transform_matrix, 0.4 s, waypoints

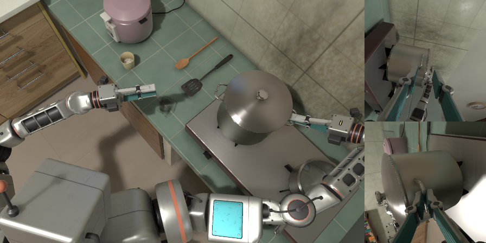R 317 -773 298, 62 59 -52, -31 -42 -85, 7. L 552 -294 304, -7 -100 0, 0 0 100, 32. Camera 111 -254 1195, 31 -12 -94, -26 -96 4
right matrix: 0.720 -0.314 0.619 0.317 -0.689 -0.422 0.589 -0.773 0.076 -0.851 -0.520 0.298; gripper: 0.007
left matrix: 0.998 -0.003 -0.069 0.552 -0.069 -0.001 -0.998 -0.294 0.003 1.000 -0.001 0.304; gripper: 0.032

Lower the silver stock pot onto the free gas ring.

right matrix: 0.717 -0.308 0.625 0.317 -0.692 -0.429 0.581 -0.775 0.089 -0.849 -0.521 0.298; gripper: 0.027
left matrix: 0.998 -0.003 -0.062 0.552 -0.062 0.000 -0.998 -0.293 0.003 1.000 0.000 0.303
